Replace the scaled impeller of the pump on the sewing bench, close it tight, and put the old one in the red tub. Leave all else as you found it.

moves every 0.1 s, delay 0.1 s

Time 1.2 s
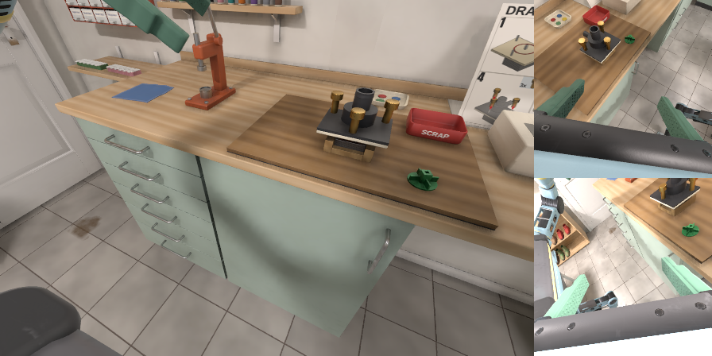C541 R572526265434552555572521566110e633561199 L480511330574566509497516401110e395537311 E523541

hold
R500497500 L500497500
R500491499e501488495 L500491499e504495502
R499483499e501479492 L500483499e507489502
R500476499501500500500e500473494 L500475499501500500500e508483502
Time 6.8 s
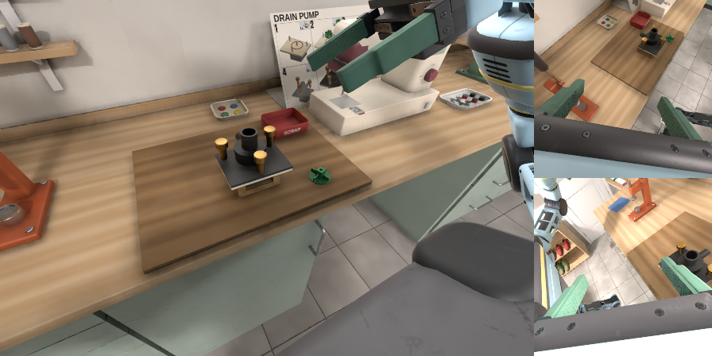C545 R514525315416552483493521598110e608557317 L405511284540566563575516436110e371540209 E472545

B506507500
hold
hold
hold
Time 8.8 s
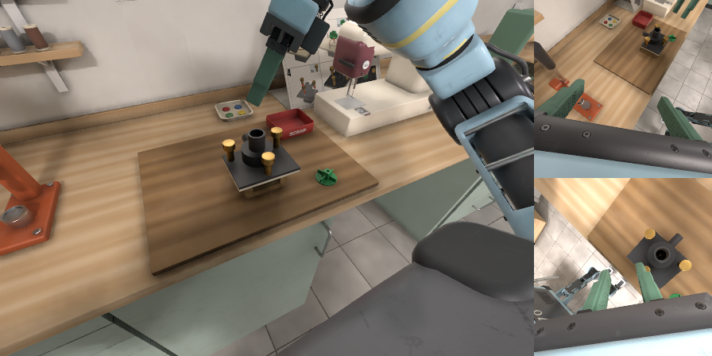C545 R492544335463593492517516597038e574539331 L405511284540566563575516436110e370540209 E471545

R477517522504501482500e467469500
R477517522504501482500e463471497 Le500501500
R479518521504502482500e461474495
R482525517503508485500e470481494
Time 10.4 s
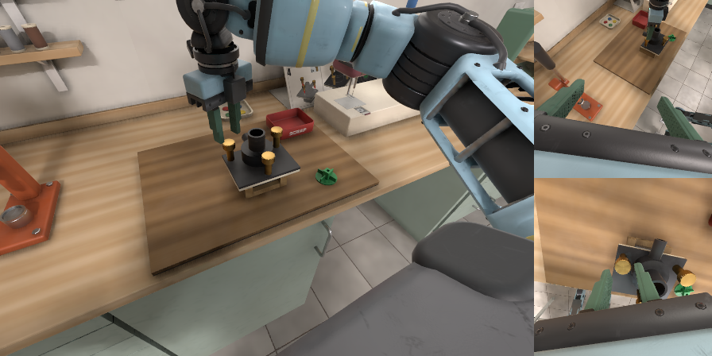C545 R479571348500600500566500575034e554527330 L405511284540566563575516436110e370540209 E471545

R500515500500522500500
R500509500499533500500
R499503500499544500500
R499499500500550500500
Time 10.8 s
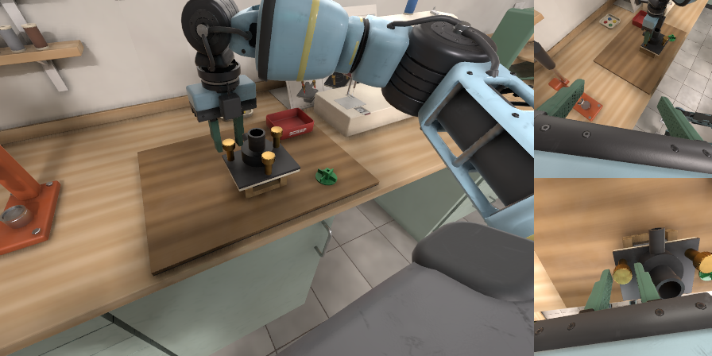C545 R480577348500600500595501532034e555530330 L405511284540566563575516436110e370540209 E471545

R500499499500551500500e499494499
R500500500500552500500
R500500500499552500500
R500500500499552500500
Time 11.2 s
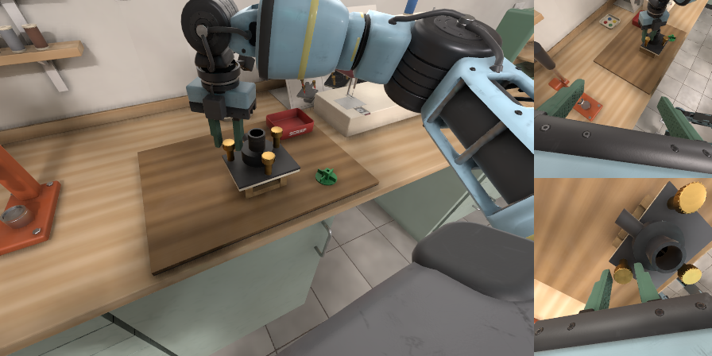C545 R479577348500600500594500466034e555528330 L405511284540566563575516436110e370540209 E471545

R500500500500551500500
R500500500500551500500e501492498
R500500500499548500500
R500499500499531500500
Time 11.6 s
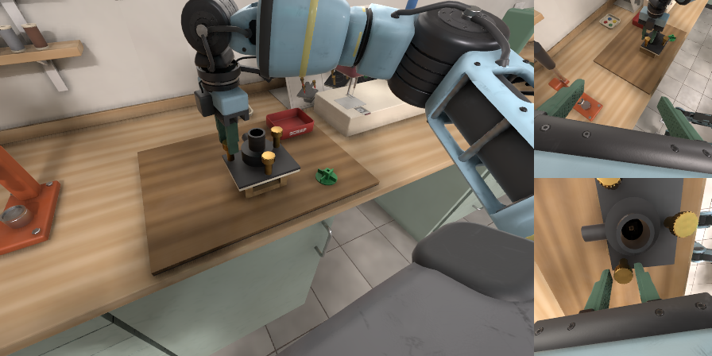C545 R480576348499600500545501411034e555526329 L405511284540566563575516436110e370540209 E471545

hold
hold
R500501500500500500484
hold
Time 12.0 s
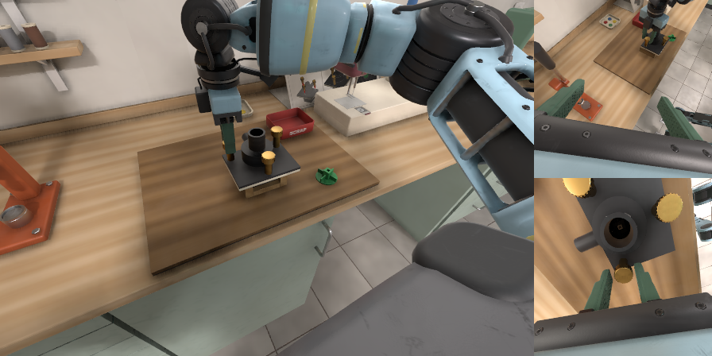C545 R479576348499600500528500404034e555525329 L405511284540566563575516436110e370540209 E471545

hold
R500500500
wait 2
R500500500500477500490
R500500500501453500500
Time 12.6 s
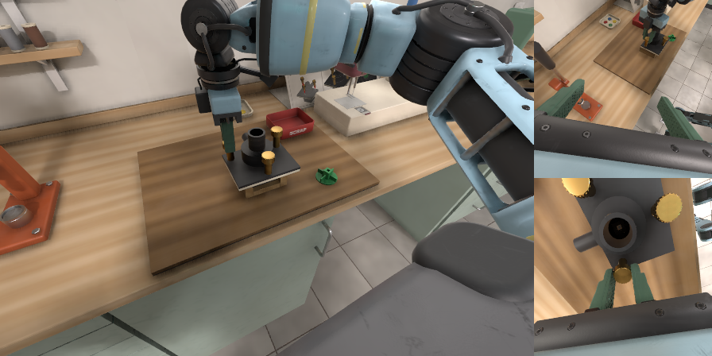C545 R479576348499600500531500405025e555525329 L405511284540566563575516436110e370540209 E471545

R500500500501444500500
R500500500501444500500
R500500500501444500500
R500500500501444500500
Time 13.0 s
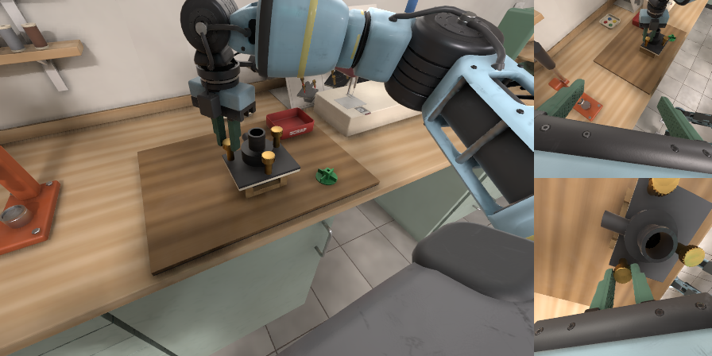C545 R479576348500600499595500467025e554528330 L405511284540566563575516436110e370540209 E471545

R500500501501444501500e501500500
R500500501501444501500
R500500501501444501500
R500500501501444501500
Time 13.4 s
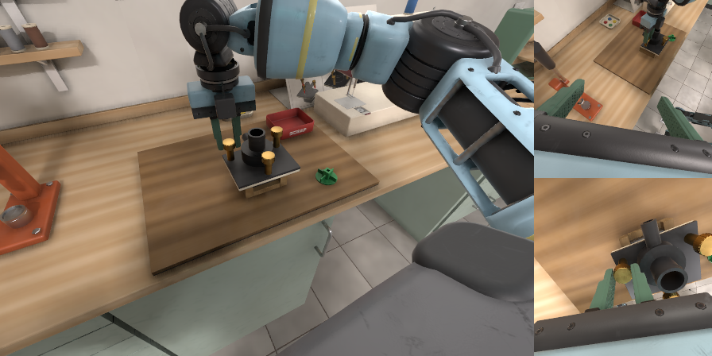C544 R479576348501600500592500539025e554528330 L405511284540566564575516436110e370540210 E471545

R500500500500444501500
R500500500500444501500
R500500500500444501500
R500500500500445501500e502500500
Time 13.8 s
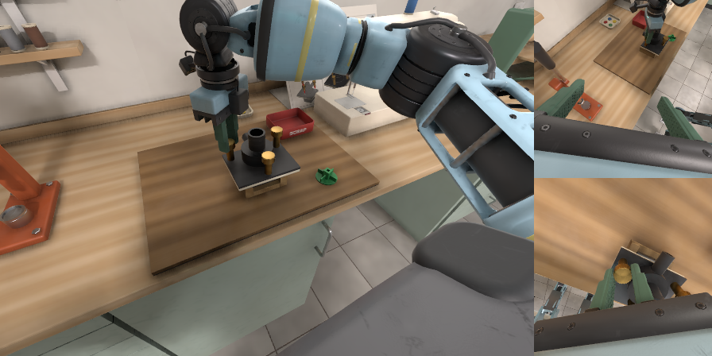C545 R480576348501600500533500594025e554531330 L405511284540566563575516436110e370540209 E471545

R500500500500445501500
R500500500500444501500
R500500500500444500500
R500500500500444500500
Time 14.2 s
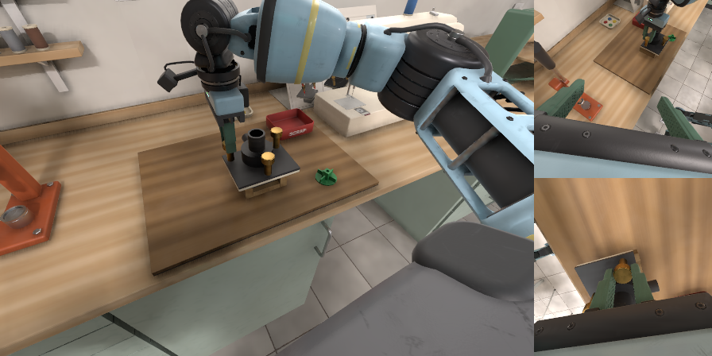C545 R479577348500600500444500583025e554532331 L405511284540566563575516436110e370540209 E471545

R500500500501444501500
R500500500501444501500
R500500500500444500500
R500500500500444500500e500501500
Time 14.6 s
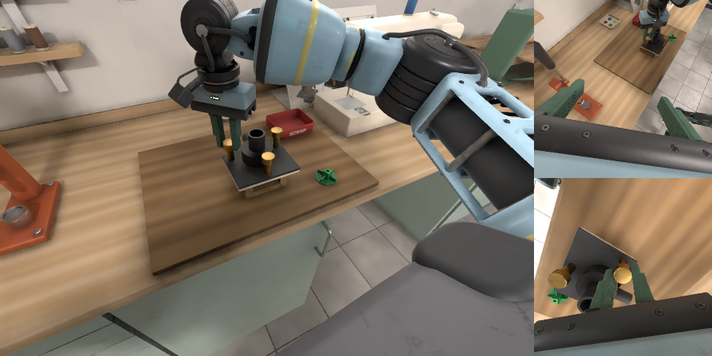C545 R479577348500600500403500524025e554534331 L405511284540566563575516436110e370540209 E471545

R500500500501444501500
R500500500501444501500
R500500500500444501500
R500500500500448500500
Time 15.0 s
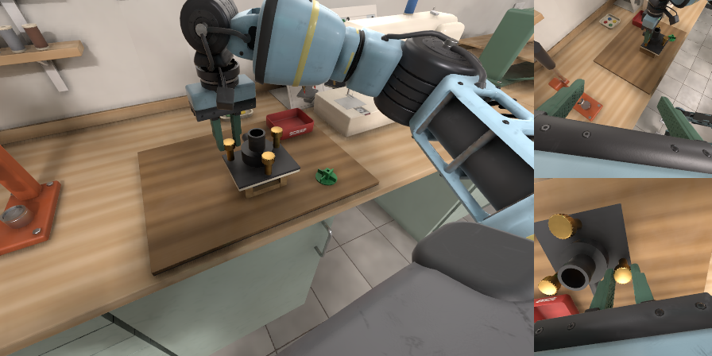C545 R479576348500600500423500436025e554535331 L405511284540566563575516436110e370540209 E471545

R500500500500467500500
hold
R500500500500498500500
hold
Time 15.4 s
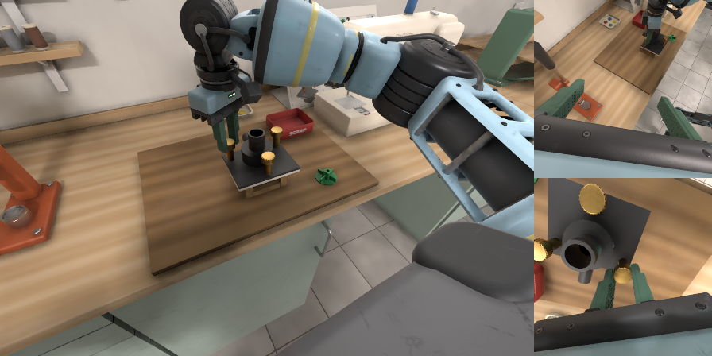C545 R479576348500600500445500417025e553535331 L405511284540566563575516436110e370540209 E471545

hold
R500500500500523500514e503496499
R500500500500547500508
R500500500500556500500
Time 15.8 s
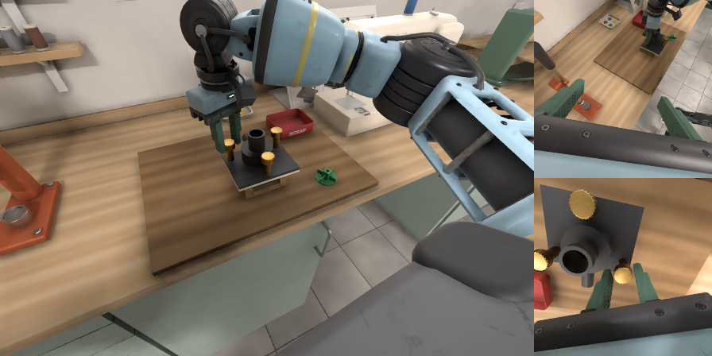C545 R479577348500600500427500431038e553535331 L405512284540566564575516436110e370540209 E471545

R500501500499556500500
R500500500499555501500
R500500500500555500500
R500500500500556500500e500495500
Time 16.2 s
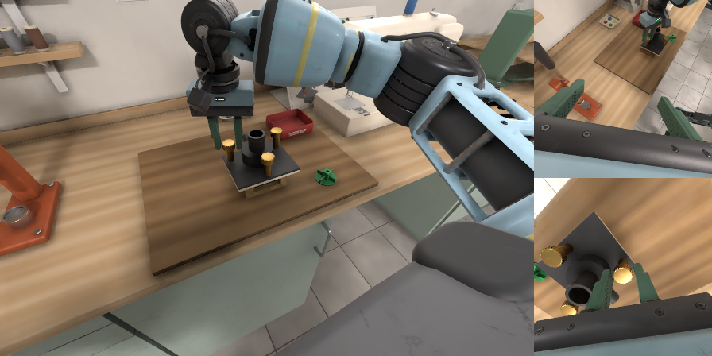C545 R479577348500600500402500518033e554535331 L405512284540566563575516436110e370540209 E471545

R500500500500556500500
R501499500500556500500
R500497500500556500500
R500501500499556500500
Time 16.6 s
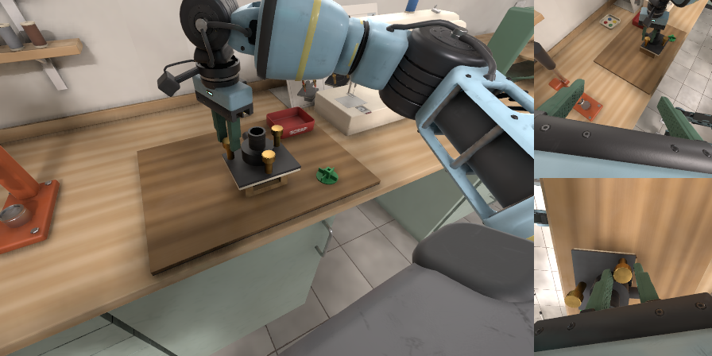C545 R480575348500600500439500579033e554531330 L405510283540566564575516436110e370539210 E471545

R499501500500556500500
R500500500500556500500
R500500500500556500500e501495499
R500500500500556500500
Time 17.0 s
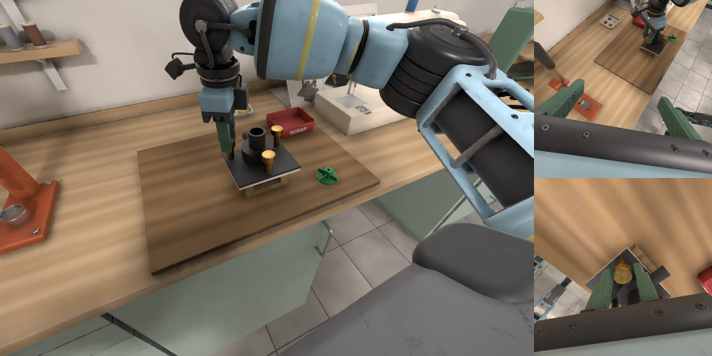C545 R480575348500600500517500599033e554531330 L405510284540566563575516436110e370539210 E471545

R500500500500556500500
R500501500499556500500
R500499500499555500500
R500500500500555500500e501495500
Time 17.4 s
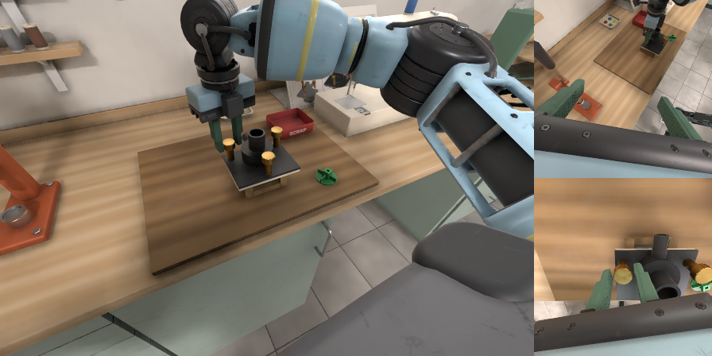C545 R479576348500600500590500545033e554530330 L405511284540566563575516436110e370540209 E471545

R500500500500556500500
R500500500500556500500
R500501500499556500500
R500500500499556500500e499494499
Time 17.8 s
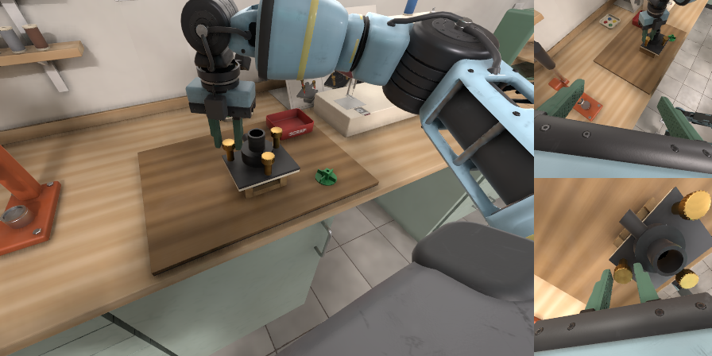C545 R479577348500600500596500474033e555529330 L405511284540566563575516436110e370540209 E471545

R500500500500556500500
R499499500500556500500
R500501500499552500500
R500499500499533500500
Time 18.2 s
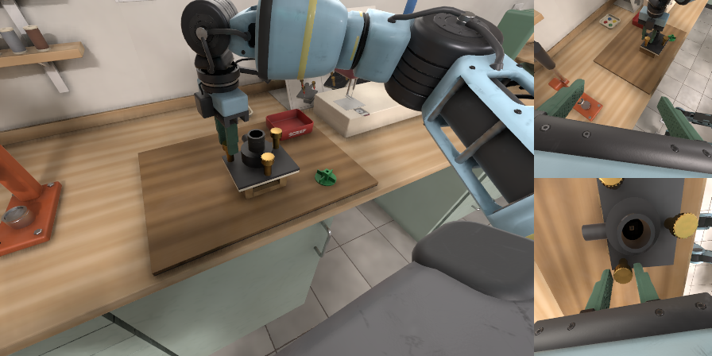C545 R479577349499600500538500407033e555527330 L405512284540566563575516436110e370540209 E471545

R501500500500508500488
R500500500500479500500
R500500500500456500500
R500500500501445500500e500501500
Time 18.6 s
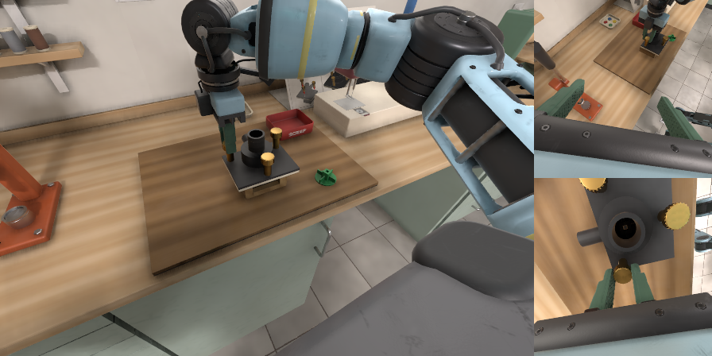C544 R479577349500600500548500413025e555527330 L405512284540566564575516436110e370540209 E471545

R500500500501444500500
R500500500501444500495
R500500500500444500500
R500500500500444500500
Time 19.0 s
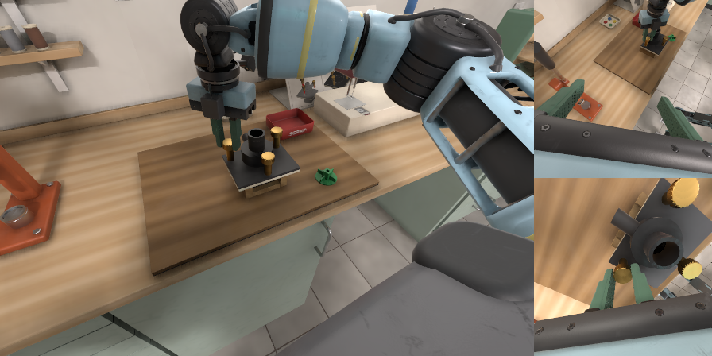C545 R479576348500600500597500477025e555528330 L405511284540566563575516436110e370540209 E471545

R500500500501444500500
R500500500501444501500
R500500500500444501500e501500501
R500500500500444500500
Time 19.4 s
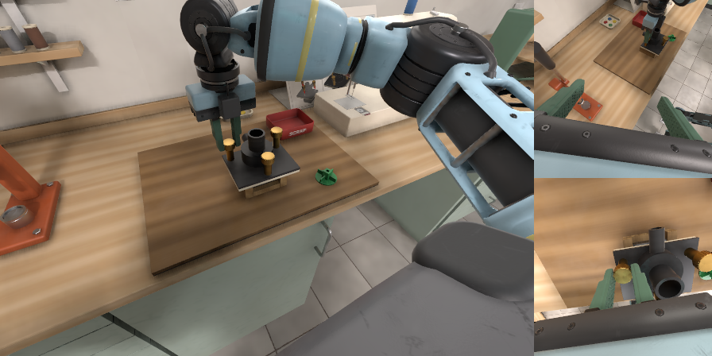C545 R479576348500600500582500557025e554530330 L405511284540566563575516436110e370540209 E471545

R500500500500444500500
R500500500500444500500
R500500500500444500500
R500500500501444501500
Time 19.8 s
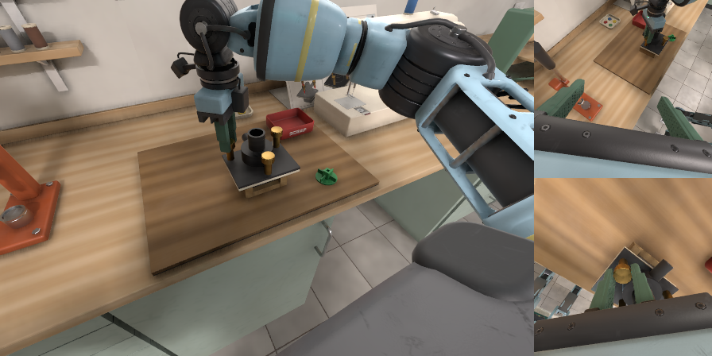C545 R479576348500600500513500599025e554531330 L405511284540566563575516436110e370540209 E471545

R500500500501444501500
R500500500500444500500
R500500500501444500500e499498500
R500500500501444500500
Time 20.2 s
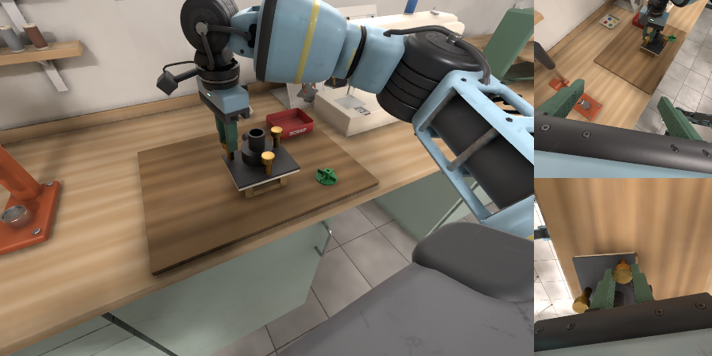C545 R479576348500600500435500576025e554533331 L405511284540566563575516436110e370540209 E471545

R500500500501444500500
R500500500500444500500
R500500500500444500500
R500500500500444500500
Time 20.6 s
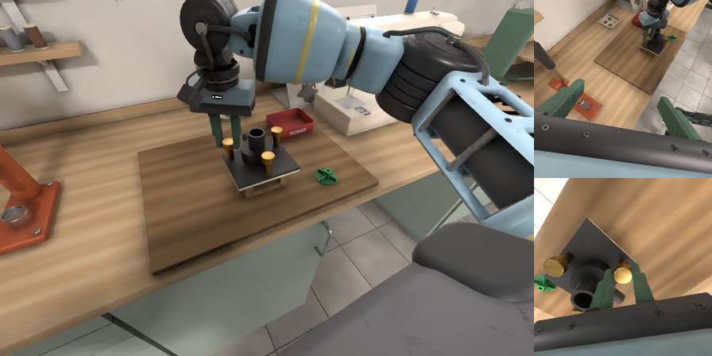C545 R479576348500600500400500493025e554534331 L405511284540566563575516436110e370540209 E471545

R500500500500444500500
R500500500501444501500
R500500500501448501500e502498500
R500500500500467500500
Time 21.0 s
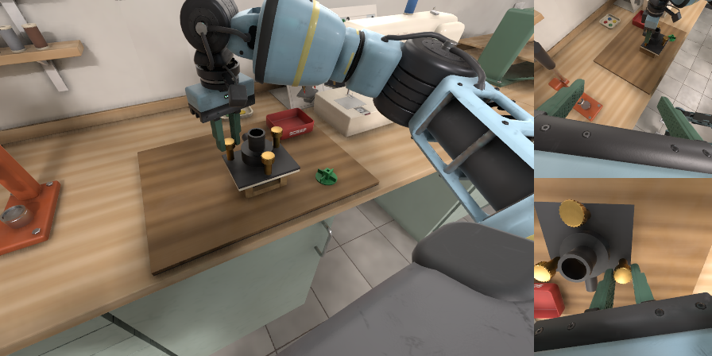C545 R479576348500600500430500429025e554535331 L405511284540566563575516436110e370540209 E471545

hold
hold
R500500500500500500500
R500500500500504500515
R500500500500523500508
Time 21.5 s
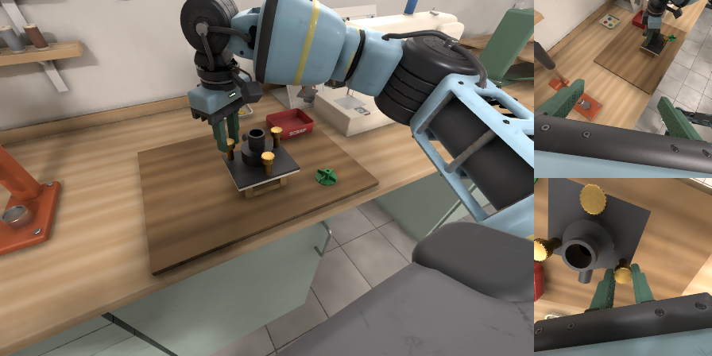C545 R479576348500600500445500417025e554534331 L405511284540566563575516436110e370540209 E471545

R500500500500544500500
R500500500499554500500
R500500500499556500500
R500500500500556500500
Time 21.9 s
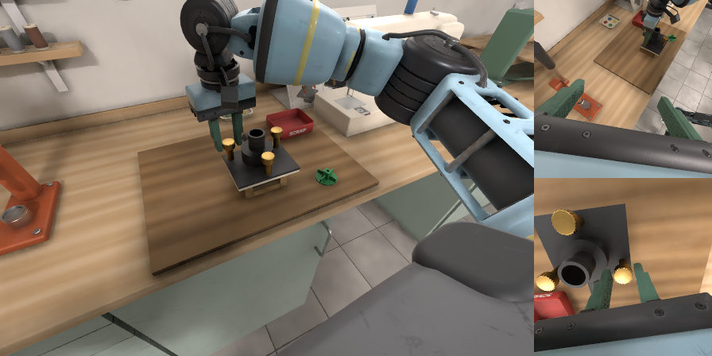C545 R479576348500600500406500467033e554534331 L405511284540566563575516436110e370540209 E471545

R500500500500556500500
R500500500500556500500
R500500501499556500500e502494499
R500500500499556500500
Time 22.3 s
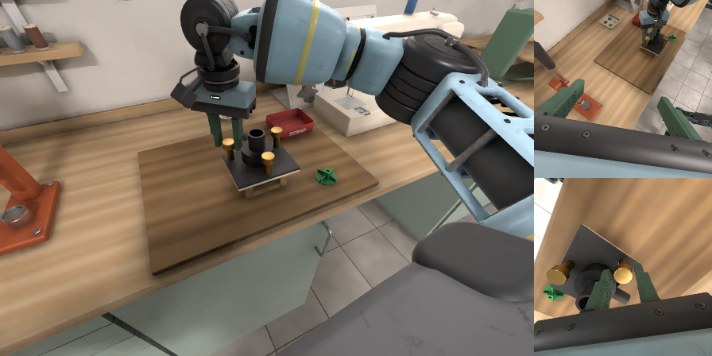C545 R479576348500600500412500547033e554533331 L405511284540566563575516436110e370540209 E471545

R500500500500556500500
R500500500500555500500
R500500500500556500500
R500500500499556500500
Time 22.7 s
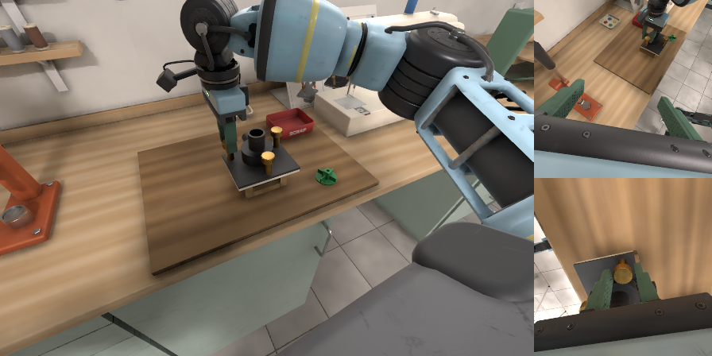C545 R479576348500600500466500594033e554531330 L405511284540566563575516436110e370540209 E471545

R500500500499556500500
R500500500500556500500
R500500500500556500500
R500500500500556500500
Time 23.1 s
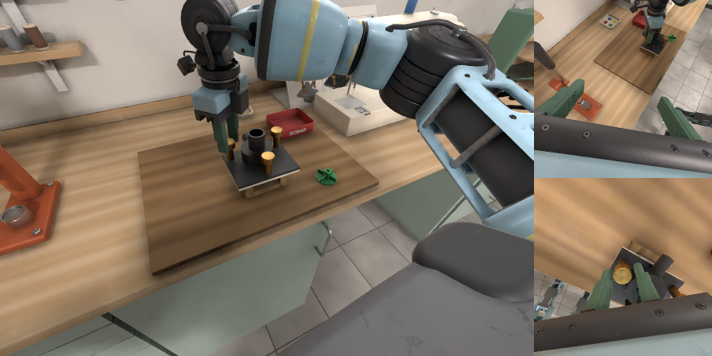C545 R479576348500600500547500588033e554531330 L405511284540566563575516436110e370540209 E471545

R500500500499556500500e500494500
R500500500499555500500
R500500500500555500500
R500500499500556499500
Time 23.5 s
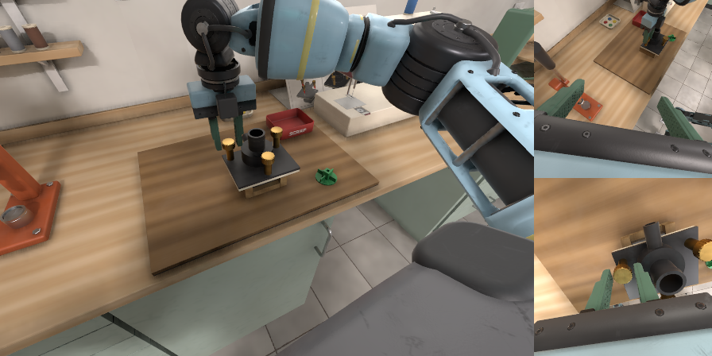C545 R479576348499600500597501525033e555529330 L405511284540566563575516436110e370540209 E471545

R500500500499556500500
R500500500499556500500
R500500500499556500500e501492498
R500499500500556500500
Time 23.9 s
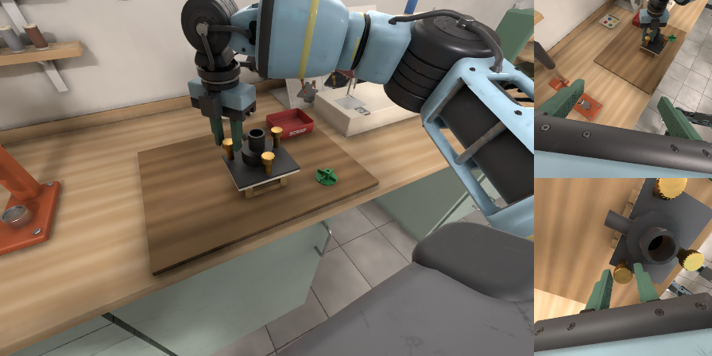C545 R479576348500600500584500445033e555528330 L405511284540566563575516436110e370540209 E471545

R500499500500552500500
R500500500499533500500
R500501500500508500488
R500501500500479500500
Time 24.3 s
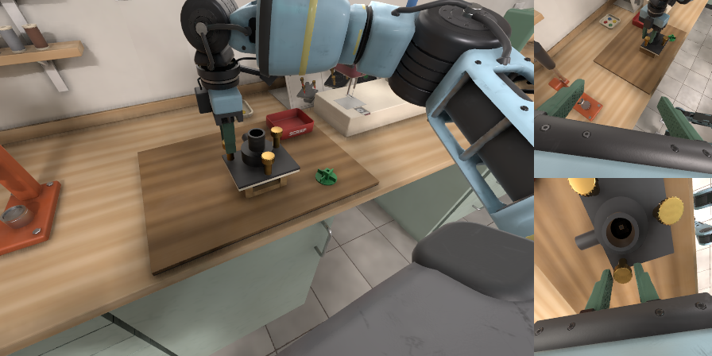C545 R479576348499600500529500404033e555525329 L405511284540566563575516436110e370540209 E471545

R500500500500456500500
R500500500500446500500
R500500500501444500500
R500500500501444500495
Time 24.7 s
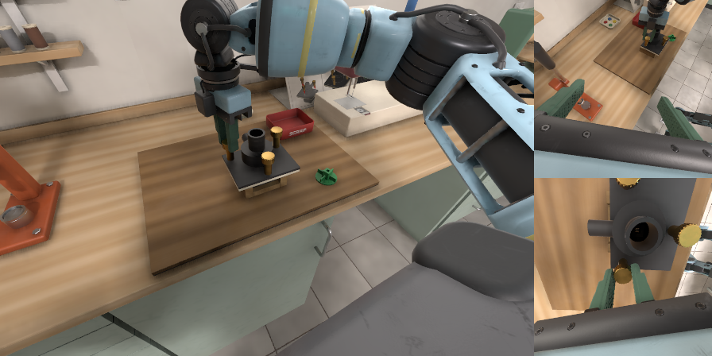C545 R479576348500600500573500432025e555527330 L405511284540566563575516436110e370540209 E471545

R500500500501444500500
R500500500500444500500e499501499
R500500500500444500500
R500500500501444500500
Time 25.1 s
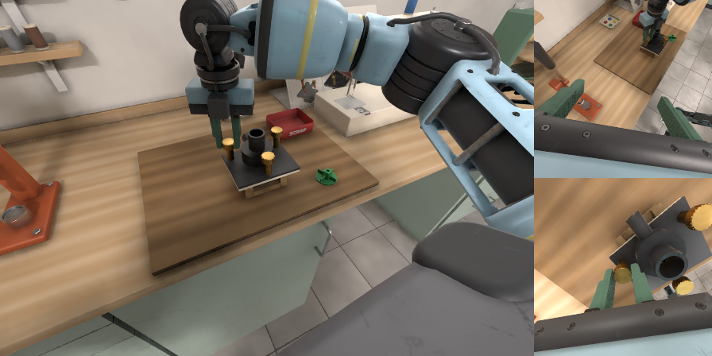C545 R479576348500600500600500508025e554529330 L405511284540566563575516436110e370540209 E471545

R500500500501444501500
R500500500500444501500
R500500500500444500500
R500500500500444500500
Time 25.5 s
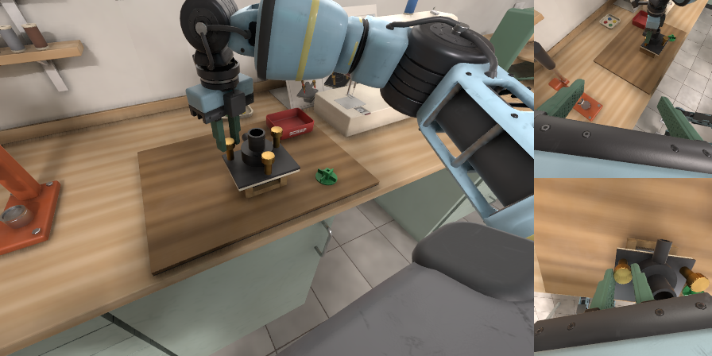C545 R479576348500600500552500585025e554531330 L405511284540566563575516436110e370540209 E471545

R500499500500444500500e500501500
R500500500500444500500
R500500500501444500500
R500500500501444501500
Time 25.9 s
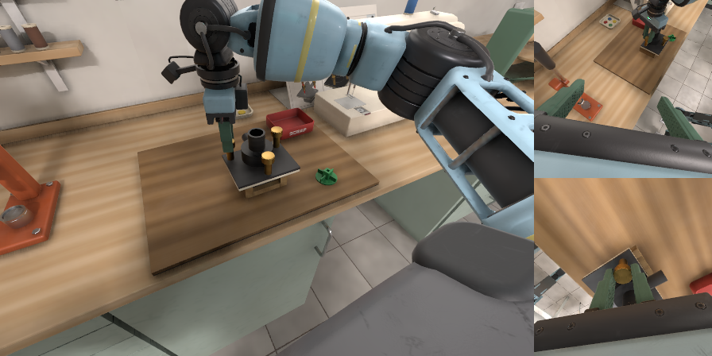C545 R479576348500600500482500598025e554532330 L405511284540566563575516436110e370540209 E471545

R500500500500444500500
R500500500500444500500e499500500
R500500500501444500500
R500500500501444500500
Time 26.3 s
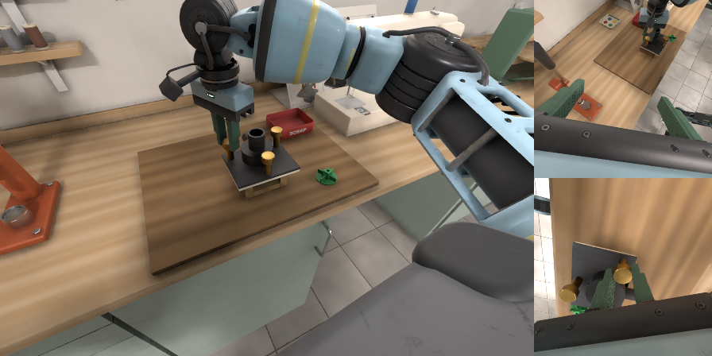C545 R479576348500600500415500553025e554533331 L405511284540566563575516436110e370540209 E471545

R500500500500444500500
R500500500500444500500
R500500500500444501500
R500500501500444501500e502499500
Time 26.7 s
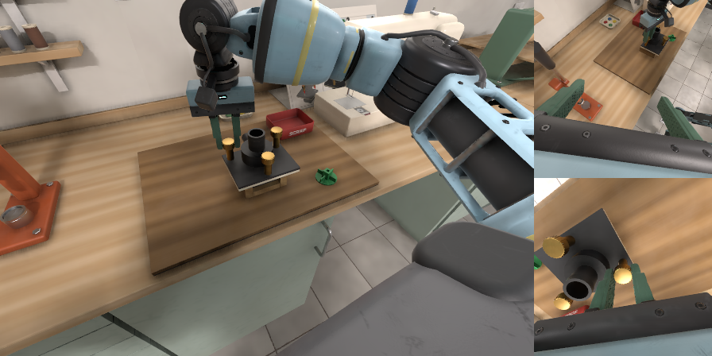C545 R479576348500600500407500463025e554535331 L405511284540566563575516436110e370540209 E471545

R500500500500448500500
R500500500500467500500
hold
hold
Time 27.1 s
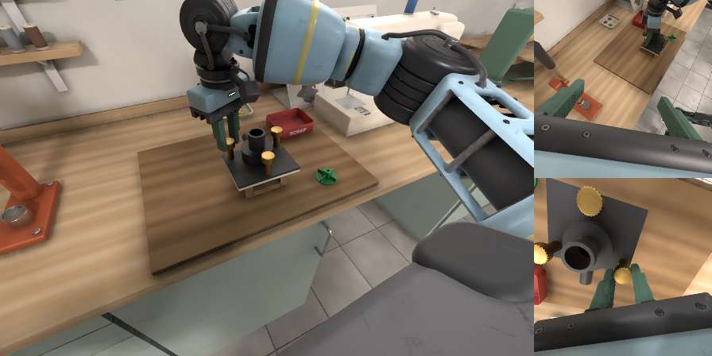C545 R479576348500600500445500417025e554534331 L405511284540566563575516436110e370540209 E471545

hold
R500500500500523500514
R500500500500546500508
R500499500500555500500
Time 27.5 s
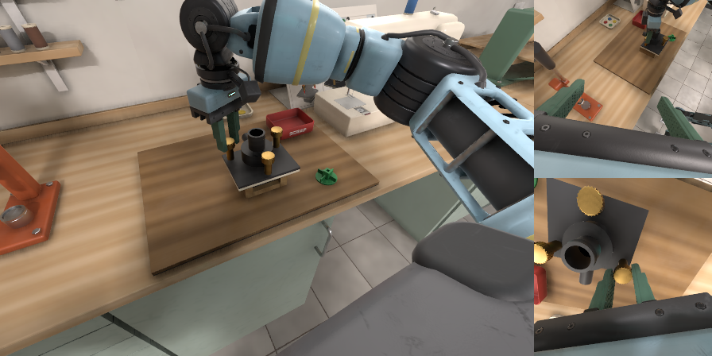C545 R479576348500600500435500424033e554534331 L405511284540566563575516436110e370540209 E471545

R500499500500556500500
R500500500500556500500
R500501500500556500500
R500500500500556500500e503495499
